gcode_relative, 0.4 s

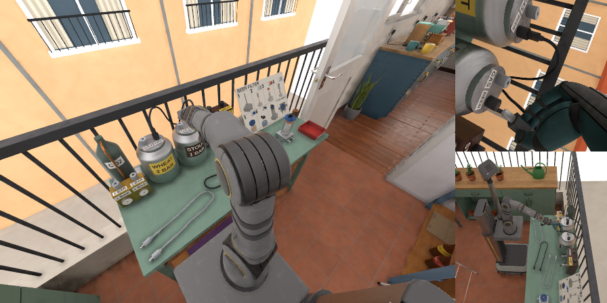R 561 -136 1080, 51 -68 -52, 80 60 -1, 12, tips 11 25 104, 18 48 105, 4 50 105. Base. Camera 2 110 1491, 54 -42 -73, -61 -79 0

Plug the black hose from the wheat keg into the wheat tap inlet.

G91 G1 X60.8 Y-107.6 Z-8.3 A-9.6 B-7.3 C4.0 S0.4
M100 (thumb) 1.3 0.4 0.4
